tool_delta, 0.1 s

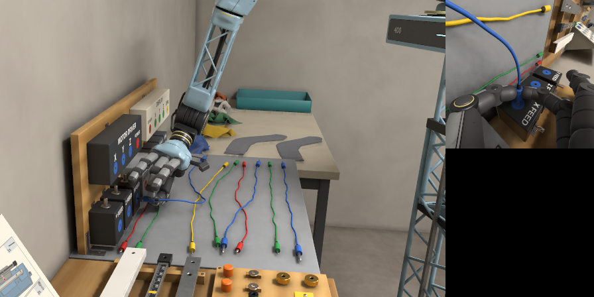R -161 480 1076, -31 59 -75, -7 -80 -60, 6, tips 0 -17 158, 30 94 177, 0 12 161, -30 94 177. Base. Camera 529, 1 30 95, 100 -4 0

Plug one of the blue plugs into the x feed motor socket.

R490500502500500500494t500515491i500499500m500475483r500499500
